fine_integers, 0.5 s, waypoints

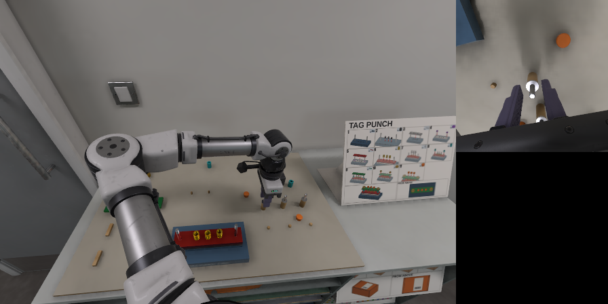R 635 -164 943, -1 0 -100, 100 0 -1, 29. Base. Head -5 39. Camera 255 -7 1461, 78 -7 -63, -8 -100 0
63545,-16419,94285,-22171,-22105,108,2913,0,0,0,-844,6789

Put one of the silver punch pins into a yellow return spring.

63554,-16376,94260,-22182,-22117,108,13,-2,2,0,-844,6789
